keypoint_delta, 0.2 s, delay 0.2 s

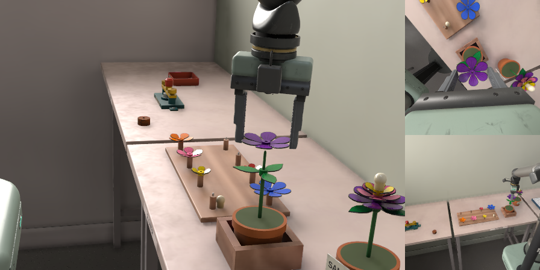R 107 262 780, 0 100 0, 97 0 -22, 70. Camera 1312, 1 32 95, 100 -4 0

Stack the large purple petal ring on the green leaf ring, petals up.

R500505500504499500495499501
